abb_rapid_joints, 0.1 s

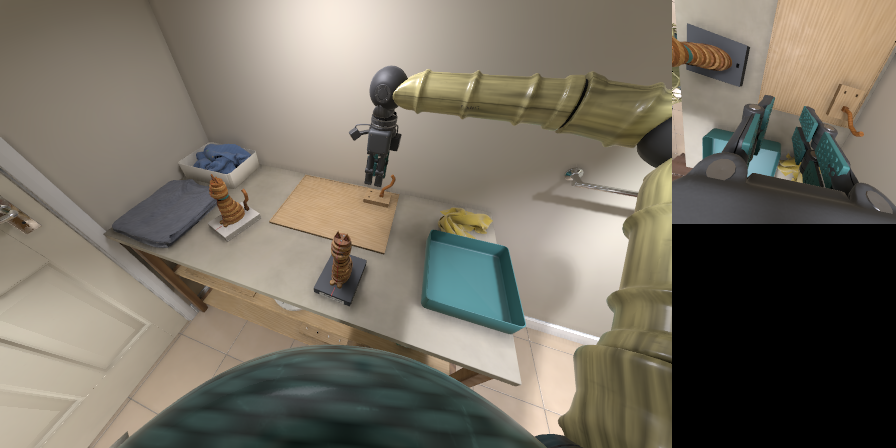R joints 112 36 78 104 108 87 -7, 708 -74 269, -1 0 -100, 96 -29 -1, 36. Torso joints 608. Base. Head 4 46. Camera 130 5 657, 69 5 -72, 7 -100 0
MoveAbsJ [112.2,35.9,77.8,104.3,108.1,86.9,-7.1], vmax, fine, tool0;
g_MoveTo 36.0;
Set_torso [607.9];
Set_base [0.0,0.0,0.0];
Set_head [4.0,46.5];

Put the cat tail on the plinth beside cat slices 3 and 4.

MoveAbsJ [110.4,36.2,77.4,98.8,106.1,87.4,-13.1], vmax, fine, tool0;
